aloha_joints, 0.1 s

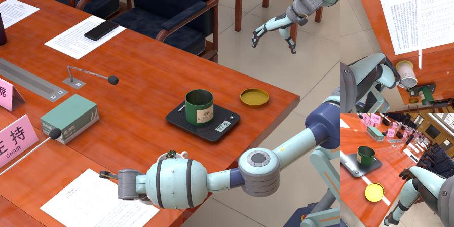R joints 100 40 -89 129 -115 81 -104, 465 -73 965, -1 0 -100, 97 26 -1, 96, tips 15 -21 117, 21 115 119, 4 116 120, -13 115 117. L joints 63 80 -66 49 129 -99 84, 443 598 903, 34 -92 -18, 20 -12 97, 0, tips 16 -40 123, 17 -52 125, 7 -45 63, -10 -44 56. Torso joints 314. Camera -331 1417 2041, 51 -59 -63, -78 -62 -5
[1.098, 1.401, -1.147, 0.848, 2.254, -1.733, 1.460, 0.00, 0.016, -0.040, 0.123, 0.017, -0.052, 0.125, 0.007, -0.045, 0.063, -0.010, -0.044, 0.056, 1.754, 0.703, -1.556, 2.251, -2.008, 1.420, -1.808, 1.00, 0.015, -0.021, 0.117, 0.021, 0.115, 0.119, 0.004, 0.116, 0.120, -0.013, 0.115, 0.117, 0.314]

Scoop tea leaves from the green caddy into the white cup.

[1.179, 1.426, -1.145, 0.927, 2.097, -1.733, 1.520, 0.00, 0.019, -0.058, 0.116, 0.020, -0.033, 0.116, 0.007, -0.045, 0.063, -0.010, -0.044, 0.056, 1.753, 0.704, -1.556, 2.251, -2.008, 1.419, -1.809, 1.00, 0.015, -0.022, 0.118, 0.021, 0.116, 0.119, 0.004, 0.116, 0.120, -0.013, 0.115, 0.117, 0.314]
